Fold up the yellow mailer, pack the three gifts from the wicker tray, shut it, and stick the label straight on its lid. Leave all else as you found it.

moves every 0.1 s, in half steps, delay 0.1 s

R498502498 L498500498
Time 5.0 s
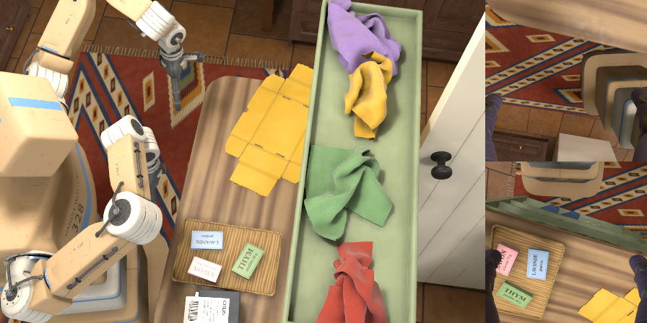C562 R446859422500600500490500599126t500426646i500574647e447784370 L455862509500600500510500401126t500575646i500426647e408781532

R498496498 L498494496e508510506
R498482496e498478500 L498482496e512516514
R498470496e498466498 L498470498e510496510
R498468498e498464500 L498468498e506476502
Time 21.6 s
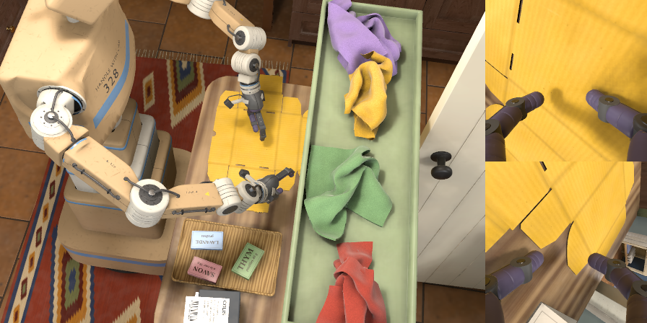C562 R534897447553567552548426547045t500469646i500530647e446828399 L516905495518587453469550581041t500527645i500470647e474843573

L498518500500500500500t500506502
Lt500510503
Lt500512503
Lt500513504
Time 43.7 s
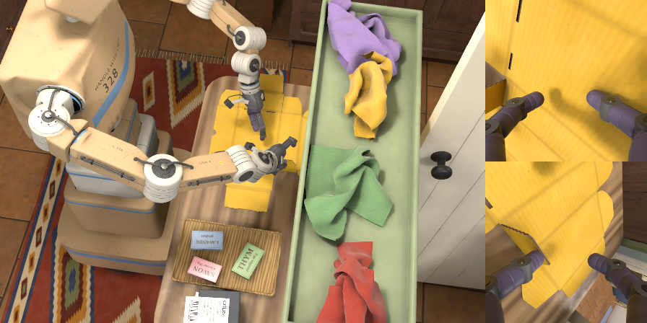C562 R537889467543571556543429556044t500469646i500530647e454823413 L516905496518587454469549582043t500529645i500470647e474842573

R487504458t500489500i500511500e490490472
R473508422 Lt500517503
R453512415502502498500
R437518423504502498500
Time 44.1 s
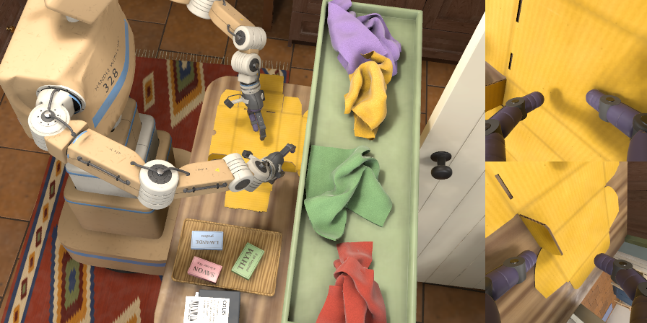C562 R533889456544570556543429556063t500459646i500539647e448822401 L516904496518587454469549582042t500528646i500470647e474842573

R429520427504502498500
R425522431504502498500
R427522433504502498500 Lt500518502
R429522435504502498500
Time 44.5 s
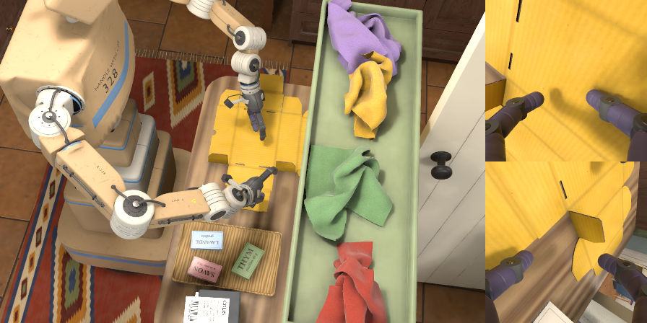C562 R518893440547568556543427553066t500458646i500541646e432825384 L516904496518587454469549582042t500528646i500470647e474842573

R455514463e462496471
R484506488
hold
hold
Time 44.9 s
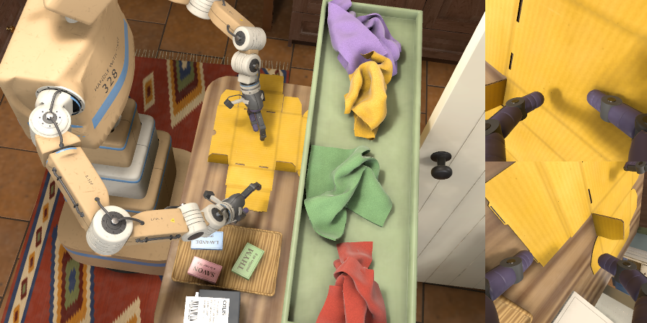C562 R510896433548567557542426552066t500458646i500541646e427824380 L516904496518587454470549582043t500529645i500470647e474842573

R500524502 Lt500517503
R500546502
R500536506
R500514514
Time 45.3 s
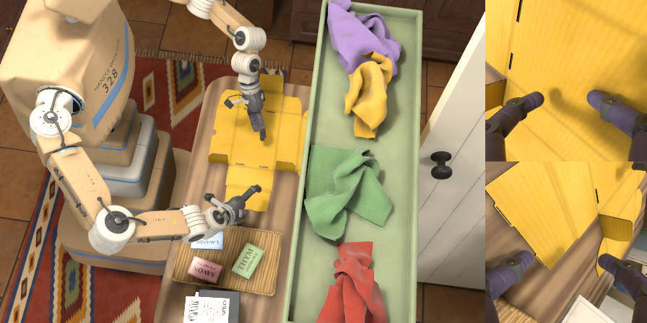C562 R510901434547567557542426552065t500459646i500541646e428828382 L516904496518587454469549582043t500529645i500470647e474842573

R500506520
R502502522
R500496516500498502500t500496500
R498490512500496502500
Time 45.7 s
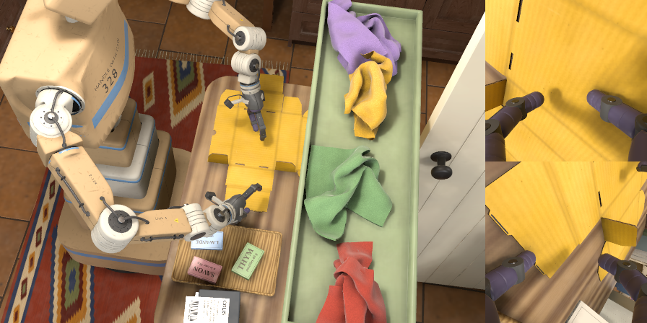C562 R511901436547567557542426552065t500459646i500541646e430828383 L516904496518587454470549582043t500529645i500470647e474842573

R498488510500496502500
R496486510500496502500
R498486510500496502500t500502501
R498486512500496502500 Lt500516503
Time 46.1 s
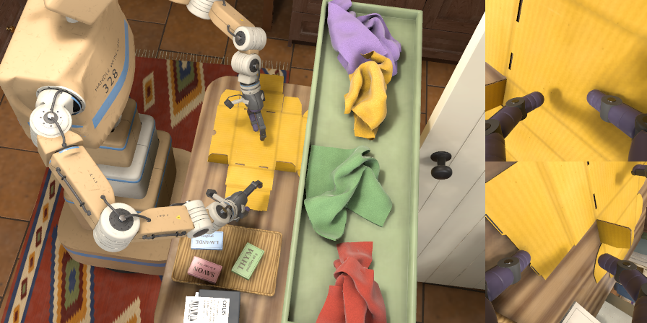C562 R511899437545568557542427554069t500455646i500541646e430826383 L516904496518587454469549582043t500529645i500470647e474842573

R498482516500496502500t500504501
R498476520498494502500t500505500
R498474528498492504500t500506500
R501472534500492504500t500507500
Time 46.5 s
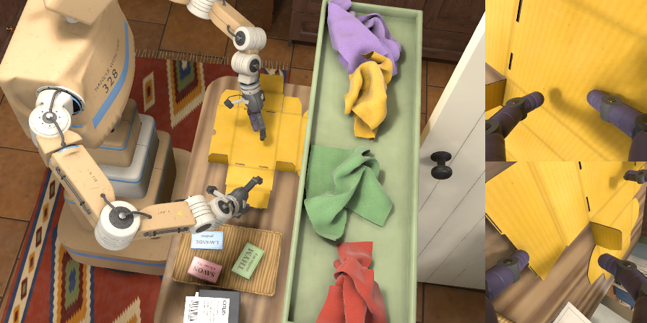C562 R511894439542570557540429558070t500454646i500541646e432822384 L516904496518587454470549582043t500529645i500470647e474842573

R501474542502490502500t500508500
R501478550502490500500
R501486556504490500500t500508500
R503498556504490500500t500505500
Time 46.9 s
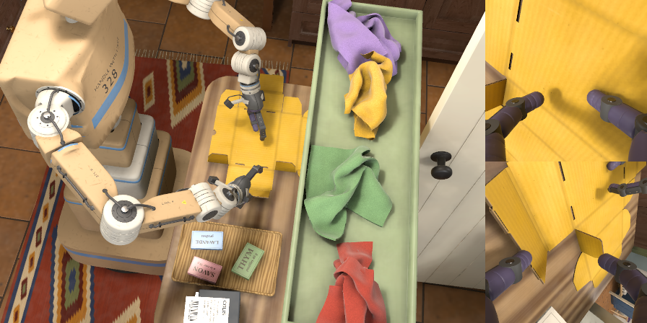C562 R511888444538572558538430561065t500459646i500541646e435819385 L516904496518587454470549582043t500529645i500470647e474842573

R505508554504490500500e528500526
R503512548504490500500t500496501
R498512524514490494500t500496500
R494514502524490488500t500495500
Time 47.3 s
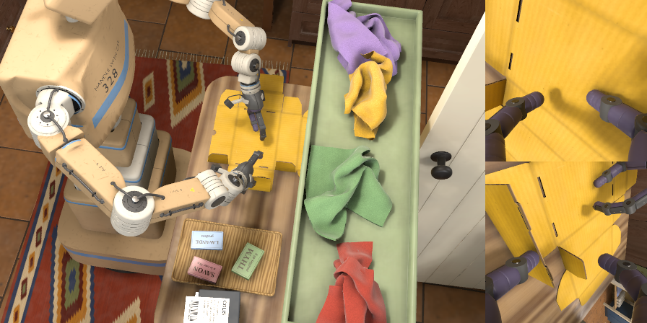C562 R512889456533570564532428562061t500463646i500541646e440821390 L516905496518587454469549582043t500529645i500470647e474842572

R492520478520486490500t500496500
R491528466510482496500t500496500
R494542472506482498500
R494546486506482498500
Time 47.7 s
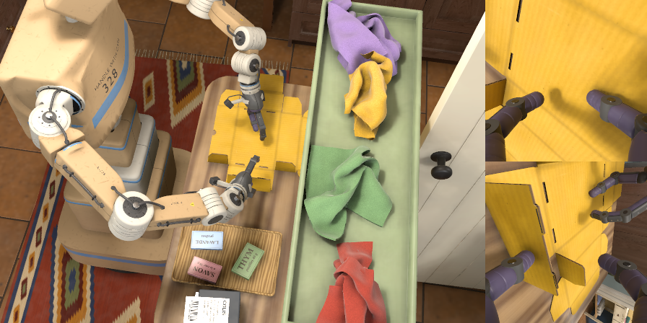C562 R511892452529561574523420556065t500459646i500541646e438825390 L516904496518587454469549582043t500529645i500470647e474842573

R496518498510482496500t500499501
R498482508512480496500
R500456524510486498500
R503444542t500502500
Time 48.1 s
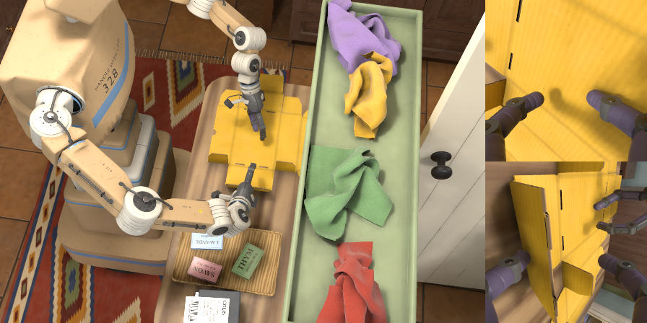C562 R510894451518554582512416553069t500455646i500541646e443827395 L516904496518587454469549582043t500529645i500470647e474842573

R505446556t500504500
R507454564
R507470572t500505500
R507482572t500503500 Lt500516504
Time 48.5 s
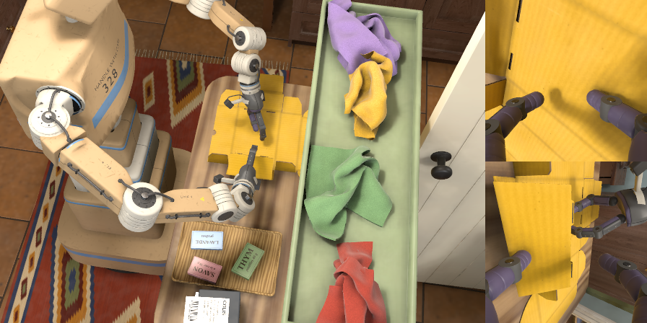C562 R511883462518553583511415552065t500459646i500541646e445823396 L516904496518587454470549582043t500529645i500470647e474842573

R503492546
Rt500498500
Rt500497500 Lt500517503
Rt500496500
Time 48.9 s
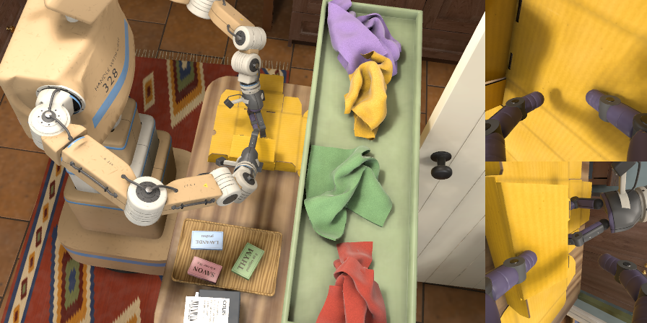C562 R512881470518553583511415552062t500462646i500541646e446823398 L516904496518587454469549582042t500528646i500470647e474842573

hold
Rt500495500
R498494500t500504500i500493500
R498458494i500490500 Lt500518502
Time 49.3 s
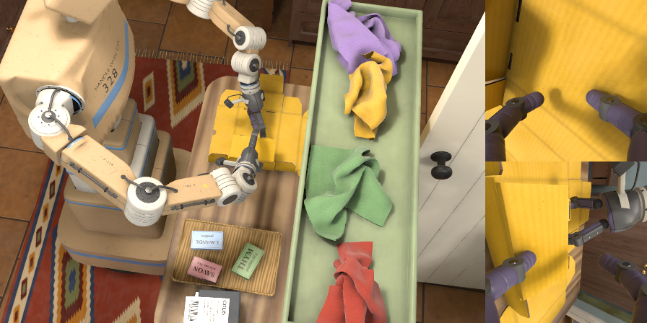C562 R512881470518553583511415552063t500461646i500541646e446823398 L516904496518587454469549582042t500528646i500470647e474842573

R498426492498502500500i500495500
R500424502492508502500t500505500i500495500e498442484
R502444520486512506500t500501500i500498500
R505476536480516510500t500509498i500486497
